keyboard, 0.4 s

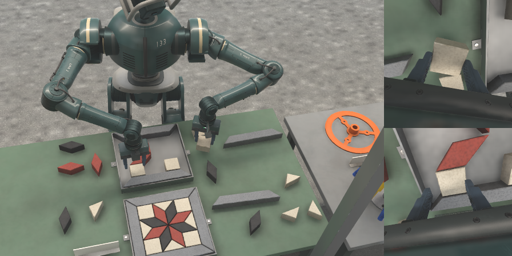R -140 1506 1100, 0 100 -1, 96 0 28, 61. L 143 1504 1236, 0 100 0, -98 0 20, 57. Base. Camera 1584, 5 76 65, 100 -6 0

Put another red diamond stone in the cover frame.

R> a62 r4 w12 q8 x1 L> a52 r22 w12 q8 x12
